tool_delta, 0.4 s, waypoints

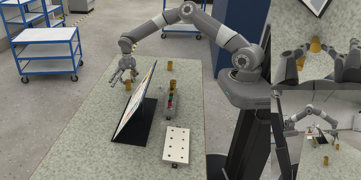R -64 784 1353, 0 100 0, -94 0 -33, 33, tips 0 -30 176, 30 113 167, 0 26 178, -30 112 167. Base. Camera 854, -1 54 84, 100 2 0

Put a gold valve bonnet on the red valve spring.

R500500496500500500485t500515496i500490506m500479492r500487508 B500500500
